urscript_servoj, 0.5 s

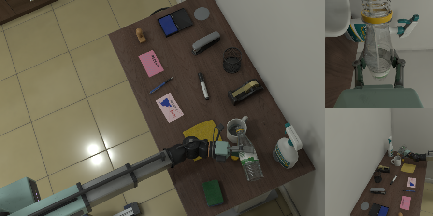R joints -4 78 170 133 -107 -36 -159, 991 -57 128, 87 -50 0, 0 0 100, 58. Torso joints 547. Camera 695 -392 1668, 4 39 -92, 91 -39 -13
servoj([-0.0755, 1.3616, 0.170, 0.133, -1.8681, -0.6267, -2.7795])
rq_move(102)
set_torso([0.547])

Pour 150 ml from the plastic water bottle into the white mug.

servoj([-0.0749, 1.3616, 0.169, 0.132, -1.8458, -0.6210, -2.7564])
rq_move(128)
